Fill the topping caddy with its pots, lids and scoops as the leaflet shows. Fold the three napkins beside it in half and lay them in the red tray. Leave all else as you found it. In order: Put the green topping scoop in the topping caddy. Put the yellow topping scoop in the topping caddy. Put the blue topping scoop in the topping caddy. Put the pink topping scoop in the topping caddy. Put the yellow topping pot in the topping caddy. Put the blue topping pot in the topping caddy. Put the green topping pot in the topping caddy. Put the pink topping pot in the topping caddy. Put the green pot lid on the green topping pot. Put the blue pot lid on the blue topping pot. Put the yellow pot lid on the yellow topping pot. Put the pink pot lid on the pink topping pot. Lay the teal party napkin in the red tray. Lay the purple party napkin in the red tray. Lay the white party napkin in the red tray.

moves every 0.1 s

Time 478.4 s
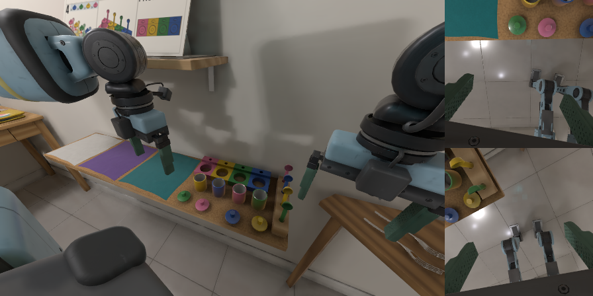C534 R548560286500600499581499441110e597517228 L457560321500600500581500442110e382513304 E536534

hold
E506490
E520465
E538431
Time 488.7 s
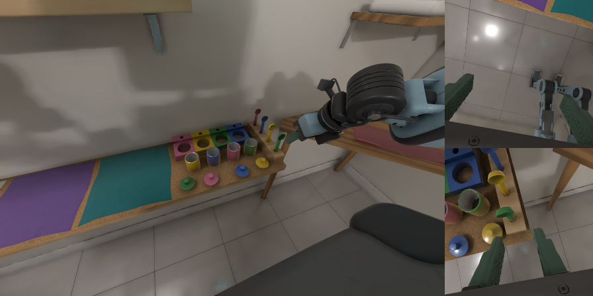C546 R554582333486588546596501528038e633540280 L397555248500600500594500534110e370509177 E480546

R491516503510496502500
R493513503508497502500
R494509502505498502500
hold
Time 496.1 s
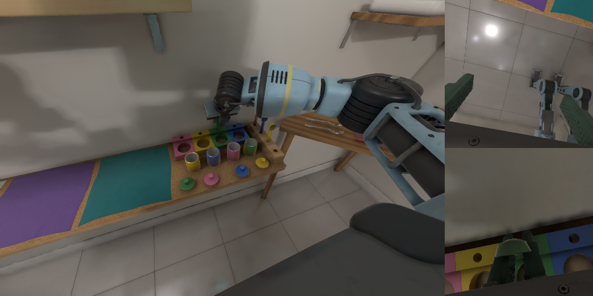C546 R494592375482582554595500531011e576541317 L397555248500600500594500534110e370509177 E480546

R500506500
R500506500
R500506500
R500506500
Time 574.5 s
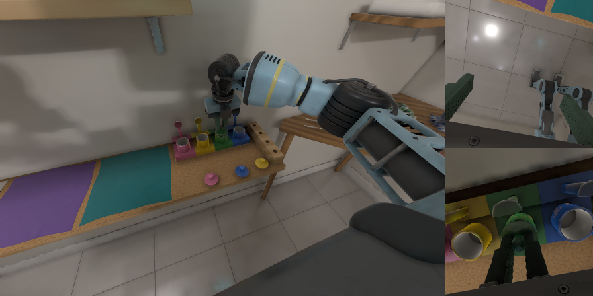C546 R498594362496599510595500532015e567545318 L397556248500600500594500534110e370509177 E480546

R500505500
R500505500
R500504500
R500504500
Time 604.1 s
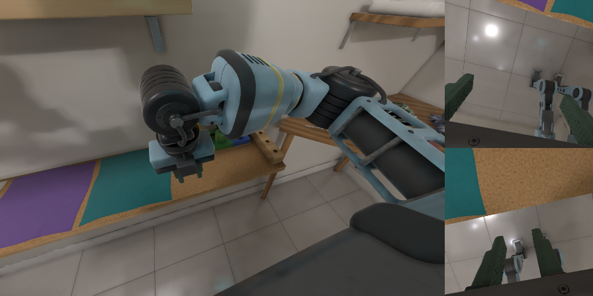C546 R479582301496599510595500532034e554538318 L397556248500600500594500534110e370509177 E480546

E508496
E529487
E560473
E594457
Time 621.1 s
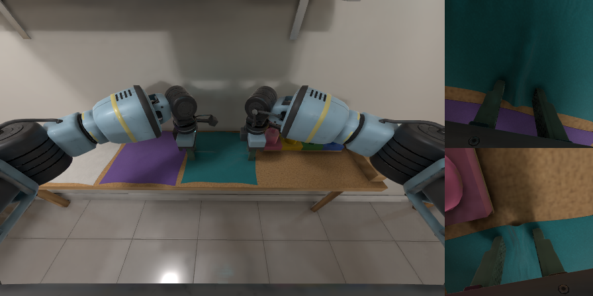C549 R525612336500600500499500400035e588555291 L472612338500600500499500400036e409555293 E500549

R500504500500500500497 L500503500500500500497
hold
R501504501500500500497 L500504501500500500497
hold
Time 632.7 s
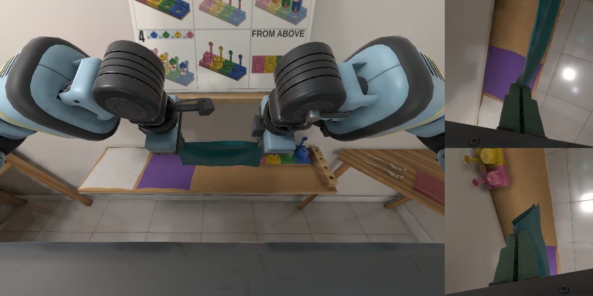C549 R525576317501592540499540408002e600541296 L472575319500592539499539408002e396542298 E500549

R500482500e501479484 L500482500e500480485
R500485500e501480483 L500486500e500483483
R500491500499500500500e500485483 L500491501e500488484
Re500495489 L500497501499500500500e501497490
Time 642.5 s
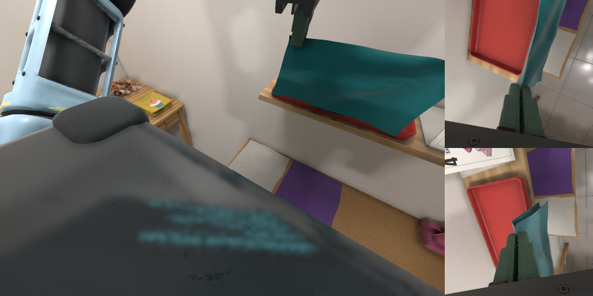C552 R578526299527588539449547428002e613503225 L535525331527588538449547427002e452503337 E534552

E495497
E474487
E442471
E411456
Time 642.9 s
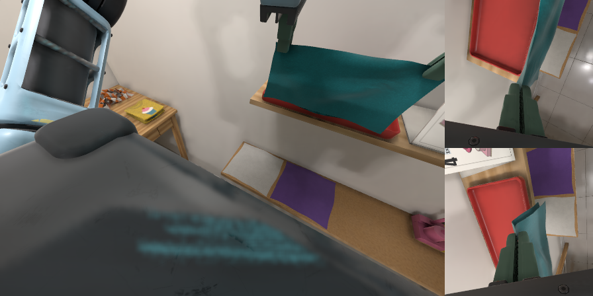C551 R574526303525588540453547425002e613504231 L529526332525588540453547425002e447504334 E531550

E393446
E395447
E417459
hold
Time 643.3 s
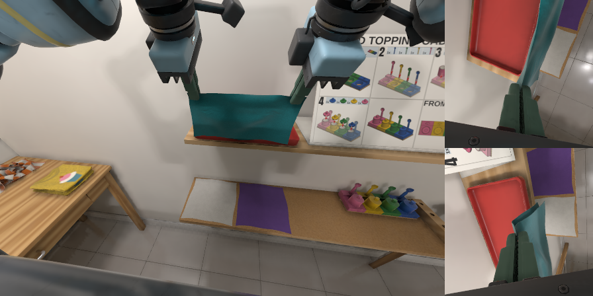C537 R533531328504588547492547412002e600509281 L480531333504588547492547412002e405508297 E505537

hold
hold
hold
hold
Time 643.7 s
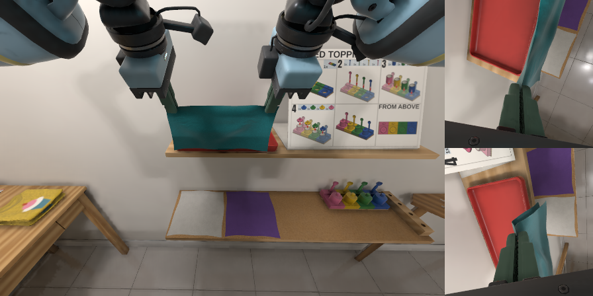C535 R525532330500588547499547412002e596510289 L471532331500588547499547412002e400509289 E500535

hold
hold
hold
hold
R501499504 L501499504
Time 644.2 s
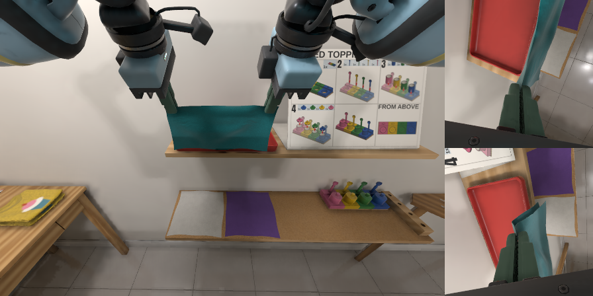C535 R525532330500588547499547412002e596509289 L471531331500588547499547412002e400509289 E500535

R501499508 L501499508
R502499513 L502499513
R502499518 L502500518
R502499523 L503499523
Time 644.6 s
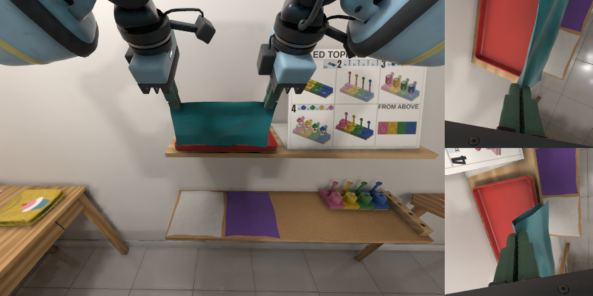C535 R525531336500588547499547412002e595510290 L472531338500589546499546411002e402510291 E500534

R503500526 L503499526
R504499528 L503499527501500500500
R504499528 L503499528
R503499527 L503499528
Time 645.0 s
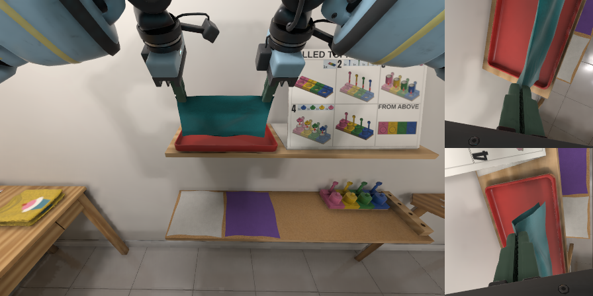C535 R527531348500588547499547412002e592512292 L474531349500588547499547412002e407511294 E500534

R503499527 L503499528e513500505
R503500527 L503500527e514499505
R502500528 L503500527
R501501528 L502501528
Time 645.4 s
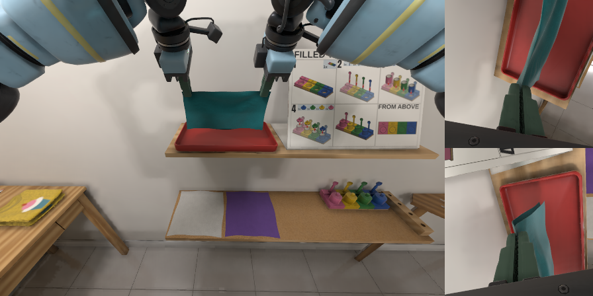C535 R528531360500588547499547412002e588513295 L475531361500588547499547412002e413512297 E500534

R501501528 L501501528
R501503527 L500503527
R500504527 L500503527
R500505527 L500505526
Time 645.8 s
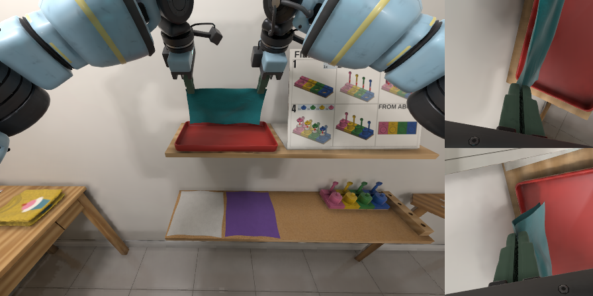C535 R529533371500588547499547412002e582515298 L475532373500588547499547412002e420514299 E500534

R500507525 L501508525
R500512517 L500512518
R500515508 L500515509
R500514502 L500514502
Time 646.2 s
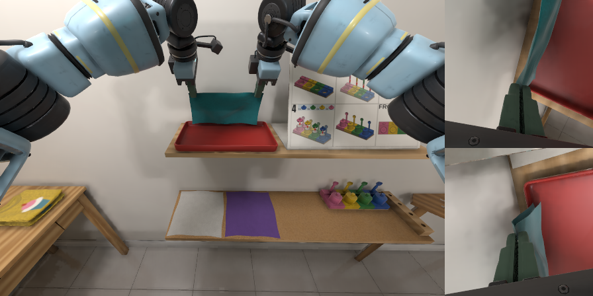C535 R529538378500588547499547412002e578518300 L475538379500588547499547412002e424517302 E500534

R500510500 L500510499
R500506500 L500505499e497499499
hold
hold
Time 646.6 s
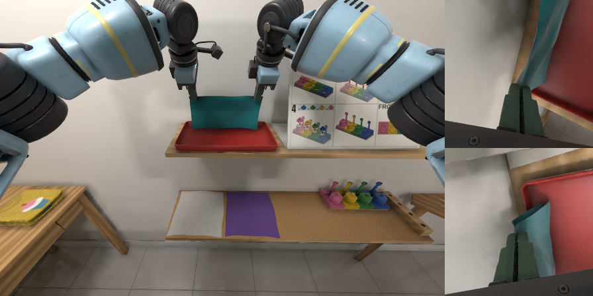C535 R529540378500588547499547412002e579519300 L475540379500588547499547412002e423517302 E500534

hold
hold
L500500500
R500501500 L500501501
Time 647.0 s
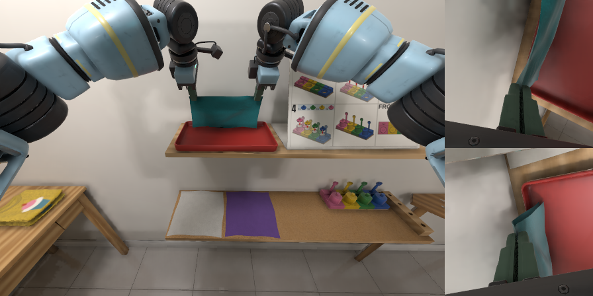C535 R529540378500588547499547412002e579519300 L475540379500588547499547412002e423517302 E500534

hold
hold
hold
hold
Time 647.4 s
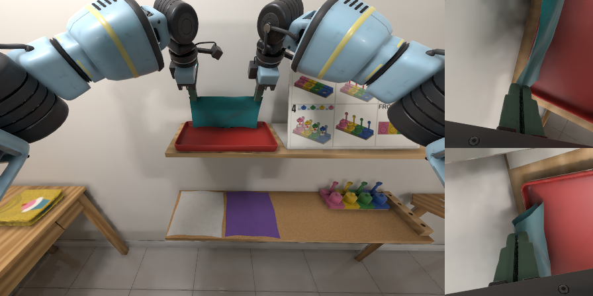C535 R529540378500588547499547412002e579519300 L475540379500588547499547412002e423518302 E500534

hold
hold
hold
hold
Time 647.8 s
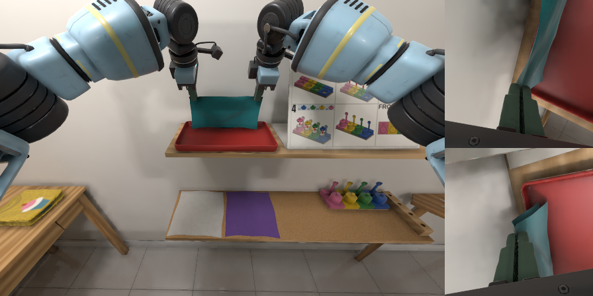C535 R529540378500588547499547412002e579519300 L475540379500588547499547412002e423518302 E500534

hold
hold
hold
hold
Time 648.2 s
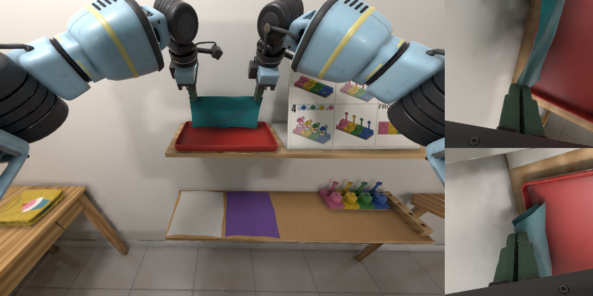C535 R529540378500588547499547412002e579519300 L475540379500588547499547412002e423518302 E500534

hold
hold
hold
hold
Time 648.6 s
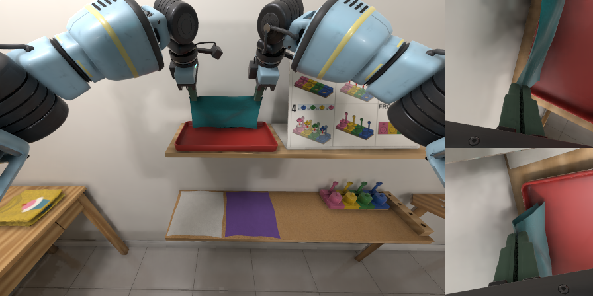C535 R529540378500588547499547412002e579519300 L475540379500588547499547412002e423518302 E500534

hold
hold
R499501499 L500502498
R499503497 L500503497
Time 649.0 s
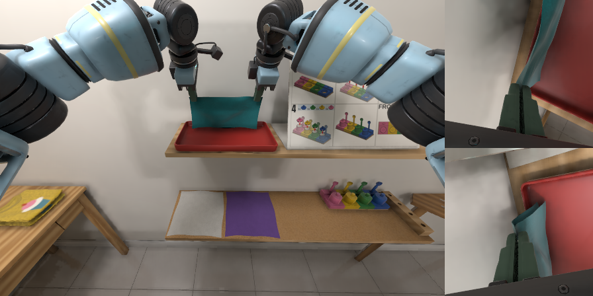C535 R528541378500588547499547412002e579519300 L475540379500588547499547412002e423518302 E500534

R500505496500500499500 L499505496
R501506494 L500506494
R500507492 L500508492501500500500
R500507491501500500500 L500508490
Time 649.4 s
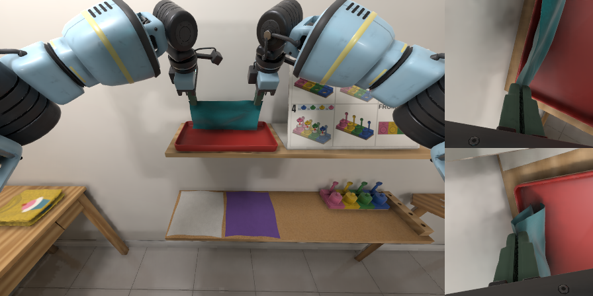C535 R528543374501588547500547412002e582520300 L475543376500588548499548412002e419519302 E500534

R500508490 L500508490501500500500
R500509490502500500500 L500508490502500500500
R501509491 L500509490
R500509491502500500500 L500509490501500500500
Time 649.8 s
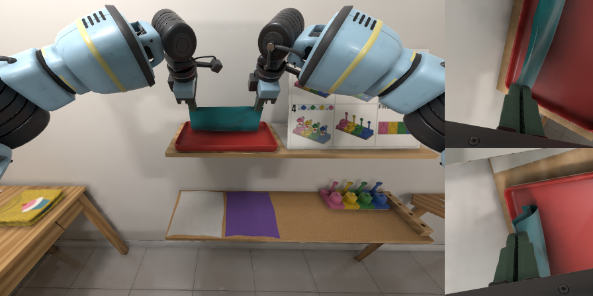C535 R528547370501587550500550413002e587522299 L475547371500587550499550413002e414520301 E500534

R500509491 L500509491502500500500
R500509491502500500500 L500509491
R500507492 L500508492501500500500
R500506494501500500500 L500507493501500500500
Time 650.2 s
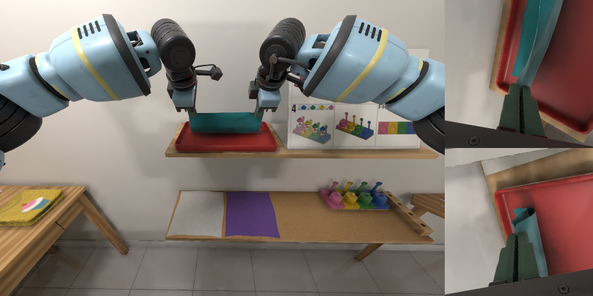C535 R528550367501585552500552415002e591523298 L475550368500586552499552414002e411522301 E500534

R500505496 L500505495501500500500
R500504497501500500500 L500504497
hold
R500500499
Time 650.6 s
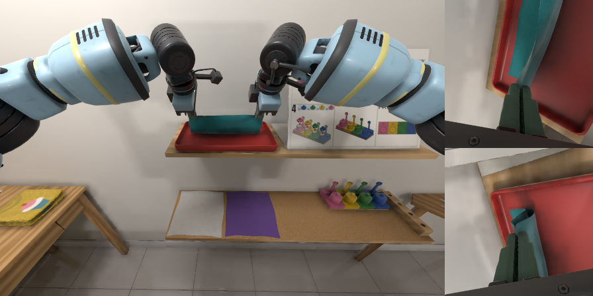C535 R528552366501585553500553415002e592524298 L475552367500585553499553415002e409522301 E500534

hold
L500500500501500500500
R500500500
hold
L500500499
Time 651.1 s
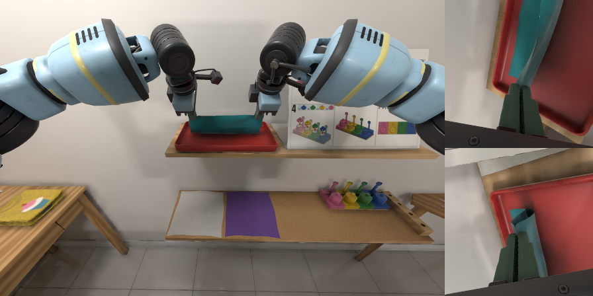C535 R528552366501585553500553415002e592524298 L475552367500585553500553415002e409522300 E500534

R500501499 L500501498
R500503497 L500503497
R500505495501500500500e505499497 L500505496501500500500
R500506494502500500500 L500506494
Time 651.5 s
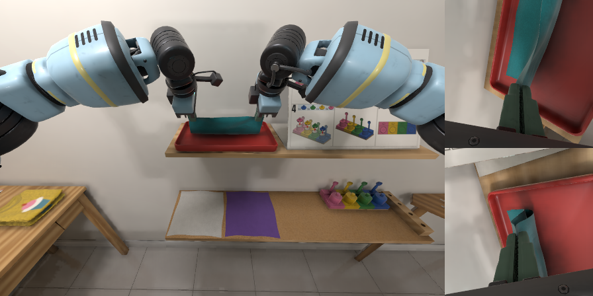C535 R528553364501585553500553415002e593524297 L475553366500584554499554416002e408523300 E500534

R500507492502500500500 L500507492501500500500
R501509491 L499509491501500500500
R501510490502500501500 L500509490502500500500
R500509490 L500509490e493499497
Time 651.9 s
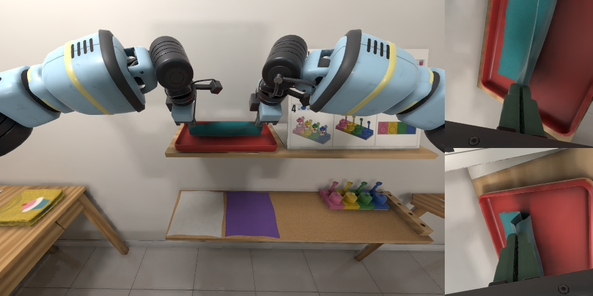C535 R529557361500583556499556417002e597525296 L475556362500583556499556417002e405524300 E500534

R500509491502500500500 L500509490501500500500
R500510491 L500509490501500500500
R500509491501500500500 L500509491502500500500
R501510491502501500500 L500510491
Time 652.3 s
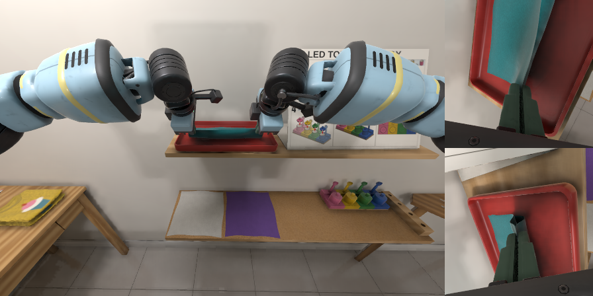C535 R528560357500582558499558418002e599527296 L475560358500582557499557418002e403524299 E500534

R500510491 L500509491501500500500
R500509491501500500500 L500509490501500500500
R500508491501500500500 L500508492501500500500
R500507493501500500500 L500507493501500500500
